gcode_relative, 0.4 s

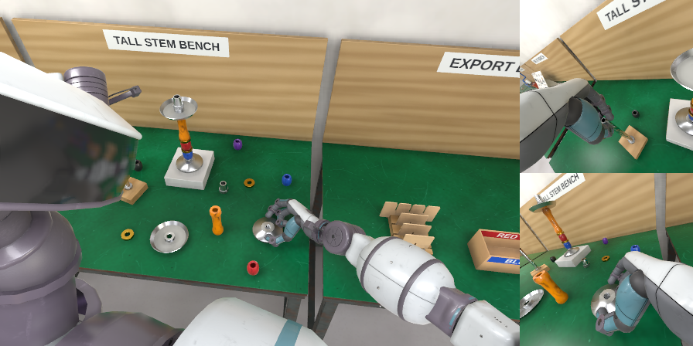R 605 -20 21, -28 72 -64, 93 36 1, 38, tips 23 18 142, 22 98 144, 9 54 93. L 563 444 234, 1 0 -100, -49 -87 0, 5, tips 22 -43 153, 34 -69 154, 9 -67 154. Base. Camera 56 -215 865, 64 26 -73, 39 -92 1

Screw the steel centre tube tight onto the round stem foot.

T1 G91 G1 X0.0 Y0.0 Z0.0 A0.0 B0.0 C0.0 S37.6
T1 M100 (thumb) -1.0 0.1 0.1
T2 G91 G1 X-0.2 Y0.2 Z2.9 A0.0 B0.0 C0.0 S0.4
T2 M100 (thumb) 0.8 -4.9 -1.9
T2 M100 (index) -0.1 3.3 -0.7
T2 M100 (middle) 0.0 1.4 -1.0
